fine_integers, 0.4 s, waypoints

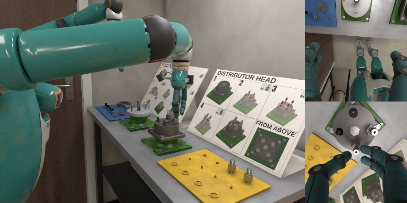R 567 -96 134, 0 2 -100, 74 67 1, 16, tips 0 -17 146, 12 16 147, -12 16 146. L 432 173 275, 0 0 -100, 0 -100 0, 126, tips 0 75 145, 12 -74 147, -12 -74 147. Base. Camera 109 -726 355, 48 85 -23, 87 -49 2
56712,-9579,13401,-12663,-28732,-250,1577,0,-1722,14585,1152,1554,14681,-1151,1576,14647,43199,17265,27462,-31388,-26,4,12610,0,7514,14544,1151,-7408,14653,-1152,-7408,14653,0,0,0

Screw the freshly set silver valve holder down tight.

57035,-9165,13382,1024,-31438,-221,1571,0,-1717,14590,1151,1600,14609,-1151,1587,14642,43183,17269,27481,-31388,-24,0,12610,0,7515,14544,1151,-7408,14653,-1152,-7409,14653,1,-2,0
